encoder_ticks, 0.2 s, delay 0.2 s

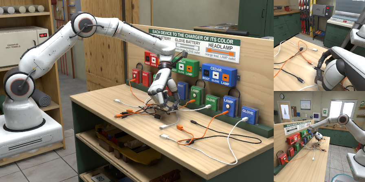R joints 14 45 71 -63 104 145, 631 -303 59, 20 -42 -88, -98 -13 -16, 0, tips 25 54 154, 30 79 157, 9 64 89, -14 62 79, -31 60 72. Torso joints 517. Base. Camera -276 -1300 570, 55 78 -30, 81 -58 -2
2205,2563,2853,1331,3229,3697,0,25,54,154,30,79,157,9,64,89,-14,62,79,-31,60,72,517,0,0,2048

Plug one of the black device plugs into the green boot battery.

2145,2473,2977,1310,3146,3659,0,28,77,141,30,58,143,9,64,89,-14,62,78,-31,60,72,517,0,0,2048
